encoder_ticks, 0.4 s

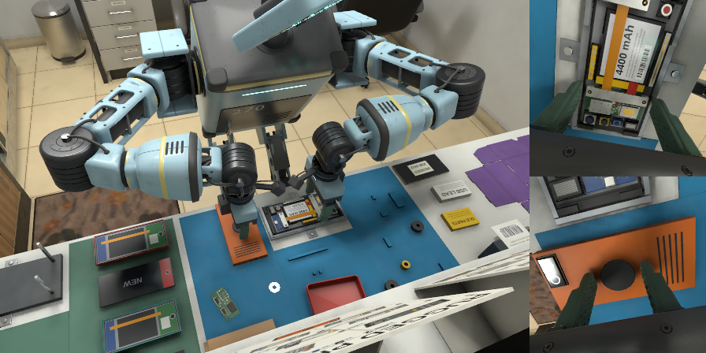R joints 129 42 -95 122 95 -88 -13, 429 -160 30, 0 0 -100, 100 3 0, 50. L joints 136 21 -101 112 101 -79 0, 423 40 34, -1 -1 -100, -100 -2 1, 78. Torso joints 339. Base. Camera 882 -269 770, -60 22 -77, 30 95 4
3515,2531,973,3431,3125,1050,1901,50,3596,2289,896,3324,3195,1149,2043,78,339,0,0,2048

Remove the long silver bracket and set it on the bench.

3509,2517,1030,3422,3172,1090,1911,10,3590,2288,892,3324,3187,1154,2045,78,339,0,0,2048
